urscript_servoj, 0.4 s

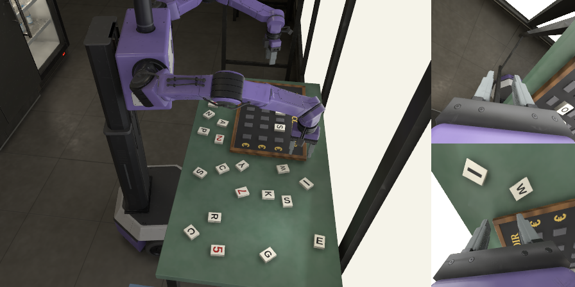R joints 115 29 31 71 -29 -70 -36, 606 -298 882, 0 1 -100, -96 28 0, 58. L joints 101 47 63 77 76 87 12, 588 324 883, 0 0 -100, 20 -98 0, 41. Torso joints 741. Base. Camera 236 -1225 1896, 4 70 -72, 100 -5 1
servoj([2.0130, 0.5067, 0.5439, 1.2439, -0.5055, -1.2146, -0.6306]) # right
rq_move(98) # right
servoj([1.7579, 0.8184, 1.0957, 1.3381, 1.3344, 1.5149, 0.2152]) # left
rq_move(144) # left
set_torso([0.741])
set_base([0.000, 0.000, 0.0000])

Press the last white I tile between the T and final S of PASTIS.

servoj([1.9643, 0.5737, 0.4410, 1.0688, -0.3933, -1.2318, -0.3075]) # right
servoj([1.7577, 0.8181, 1.0956, 1.3368, 1.3347, 1.5151, 0.2141]) # left
set_base([0.000, 0.000, -0.0001])
